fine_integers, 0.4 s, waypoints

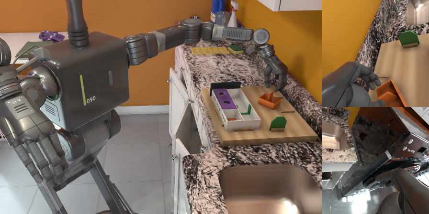R 349 -361 1265, 0 0 -100, 100 0 0, 96, tips 15 -12 123, 21 106 124, 4 106 125, -13 107 122, -28 104 102. L 412 664 1036, 0 0 -100, -99 12 0, 27, tips 15 -26 125, 24 -67 125, 6 -68 125, -10 -40 66, -21 -39 59. Base. Camera 819 -566 1663, -55 65 -52, 76 65 0
34925,-36053,126468,-22223,-22206,-11,9600,1494,-1202,12307,2112,10564,12424,394,10632,12533,-1255,10667,12163,-2815,10435,10223,41153,66390,103649,20766,-23533,60,2670,1482,-2591,12450,2396,-6742,12509,633,-6779,12537,-971,-4044,6579,-2141,-3896,5939,0,0,0

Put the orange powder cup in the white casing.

34934,-36058,126462,-22220,-22202,-19,9600,1492,-1200,12307,2112,10562,12425,393,10631,12533,-1256,10666,12164,-2816,10434,10224,41120,66312,99606,20805,-23588,-116,2414,1482,-2699,12450,2397,-6688,12510,633,-6629,12487,-972,-4047,6582,-2124,-3895,5950,-4,-2,2
